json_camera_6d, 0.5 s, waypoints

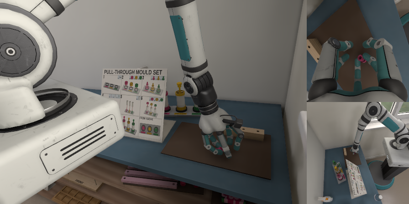R 243 155 660, 43 86 27, -82 25 51, 38, tips 0 -33 147, 32 -10 147, 12 17 146, -17 21 148, -32 -11 147. Base. Camera 495, -13 -90 -42
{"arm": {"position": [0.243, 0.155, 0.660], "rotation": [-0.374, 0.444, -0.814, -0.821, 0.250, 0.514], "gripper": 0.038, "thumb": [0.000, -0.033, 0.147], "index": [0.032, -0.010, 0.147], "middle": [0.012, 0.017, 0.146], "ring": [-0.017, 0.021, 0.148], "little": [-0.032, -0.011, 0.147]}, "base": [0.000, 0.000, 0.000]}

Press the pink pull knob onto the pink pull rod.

{"arm": {"position": [0.253, 0.160, 0.661], "rotation": [-0.379, 0.440, -0.814, -0.886, 0.082, 0.457], "gripper": 0.023, "thumb": [0.000, -0.034, 0.146], "index": [0.032, -0.010, 0.147], "middle": [0.005, 0.017, 0.143], "ring": [-0.009, 0.021, 0.145], "little": [-0.032, -0.011, 0.147]}, "base": [0.000, 0.000, 0.000]}
